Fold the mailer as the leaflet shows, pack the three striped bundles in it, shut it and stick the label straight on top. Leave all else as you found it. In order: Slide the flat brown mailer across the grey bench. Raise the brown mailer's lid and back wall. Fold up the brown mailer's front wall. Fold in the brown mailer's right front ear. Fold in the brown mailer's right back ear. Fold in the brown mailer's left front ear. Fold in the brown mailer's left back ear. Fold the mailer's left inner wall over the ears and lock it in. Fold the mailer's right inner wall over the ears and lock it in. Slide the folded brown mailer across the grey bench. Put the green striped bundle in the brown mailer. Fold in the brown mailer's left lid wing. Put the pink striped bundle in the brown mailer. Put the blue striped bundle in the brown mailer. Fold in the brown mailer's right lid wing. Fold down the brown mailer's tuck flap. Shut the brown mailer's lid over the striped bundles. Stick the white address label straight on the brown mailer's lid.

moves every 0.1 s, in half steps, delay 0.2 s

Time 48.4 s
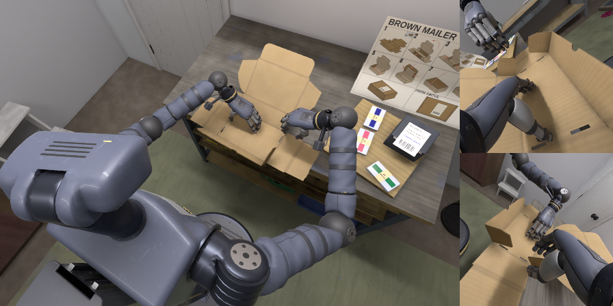C564 R534702366489599508418486555034t515523624i521571626m504572625r487572621l472574609e552683278 L489727392500600493415504553096t515513622i521394624m504394625r488393621l472395602e404690370

R488510541474496498500t500504500i500493500m500495500r500495500l500495500
R489512539477496498500t500505500i500493500m500495500r500495500l500495500
R493520530482498497500t500505500i500493500m500495500r500495500l500495500
R497532518488498499500t500505500i500493500m500495500r500495500l500495500
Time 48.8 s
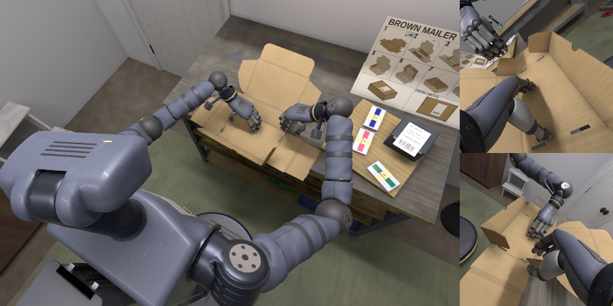C564 R532703370489599495417494555025t515526625i521565626m504567625r487567622l472569609e550679288 L489727392500600493415504553096t515513622i521394624m504394625r488393621l472395602e404690370

R499538509t500505500i500493500m500495500r500495500l500495500 Lm500506502
R501538506t499505500i500493500m500495500r500495500l500495500
R503540502t499505500i500494499m499495500r500495500l500495500
R503538502t500505500m499495500r500495500l500495500
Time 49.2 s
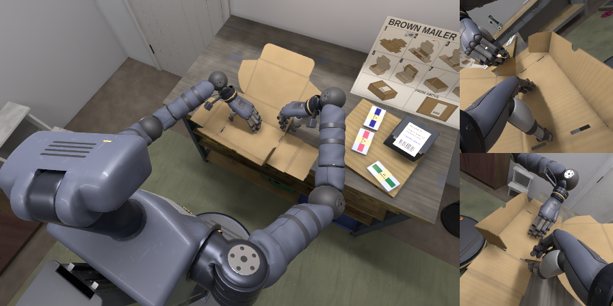C564 R531708374490599486416499554012t516532625i521557626m505561626r487561622l472562609e546677295 L489727392500600493415504553096t515513622i521394624m504394625r488393621l472395602e404690370

R500526503t500506500m500494500r500495500l500495500
R499514502500502500500t500502500m500497500r500494500l500494500
R491518496504512495500t500507497i499497499m500499499r500499500l500495500
R480526490506522492500t501514495i499494498m500499498r500498499l501499500e511528451
